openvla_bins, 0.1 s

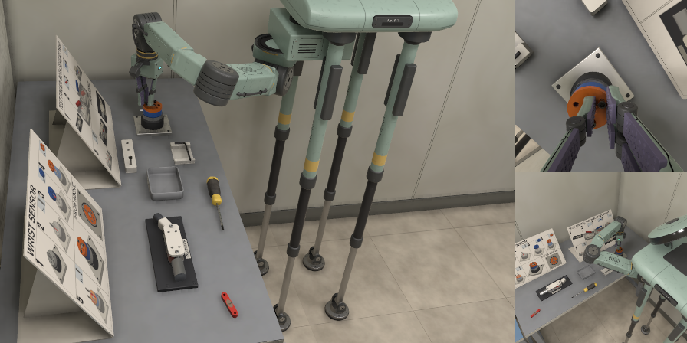R -344 -225 1895, -11 80 59, -92 -31 25, 13. Base. Camera 1075, 11 -80 -59

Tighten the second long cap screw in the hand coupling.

128 128 128 128 128 128 28 128 128 128
